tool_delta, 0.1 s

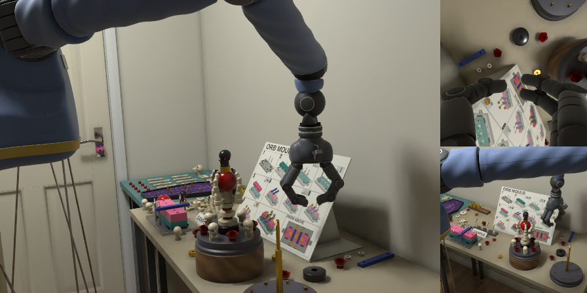R 222 344 1184, 0 100 1, -100 0 0, 23, tips 0 -24 159, 15 22 160, -15 22 160. Base. Camera 505, -1 15 99, 100 5 0

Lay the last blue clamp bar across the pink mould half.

R530455507500501530499t500500500i500500500m500500500 B500500500
